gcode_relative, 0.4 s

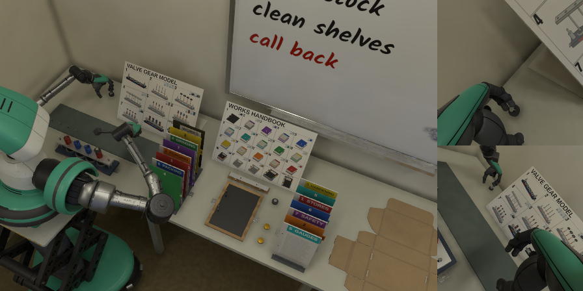R 421 -170 191, 1 1 -100, 91 42 1, 48, tips 15 16 124, 24 78 126, 6 78 125, -10 40 66, -22 39 60. L 707 187 55, -1 -1 -100, -96 28 1, 47, tips 15 -16 125, 24 -77 125, 6 -78 125, -10 -40 66, -21 -39 60. Base. Camera -378 -929 1576, 55 23 -80, 43 -90 3

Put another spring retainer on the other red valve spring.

T1 G91 G1 X0.0 Y0.0 Z0.0 A0.0 B0.0 C0.0 S47.8
T2 G91 G1 X32.5 Y-2.3 Z-15.7 A0.3 B-0.2 C0.5 S46.9
